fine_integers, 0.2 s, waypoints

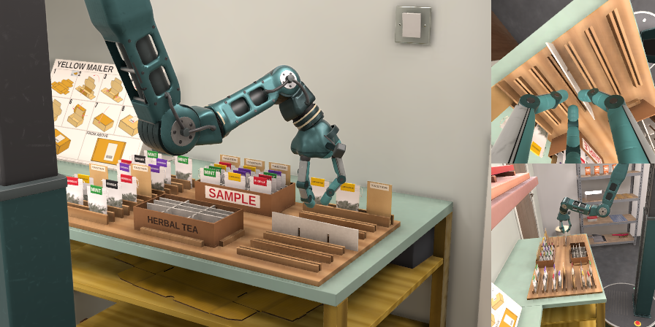R 507 -56 104, 0 0 -100, -71 70 0, 20, tips 0 -18 152, 16 9 152, -16 9 153. Base. Camera -599 -1185 614, 61 75 -27, 77 -64 -1
50653,-5627,10411,12137,-28958,68,2030,0,-1825,15218,1569,906,15224,-1643,948,15277,0,0,0

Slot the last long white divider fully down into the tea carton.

50470,-5490,7000,12137,-28963,74,1699,0,-1625,15218,1369,806,15224,-1343,748,15177,-33,0,2
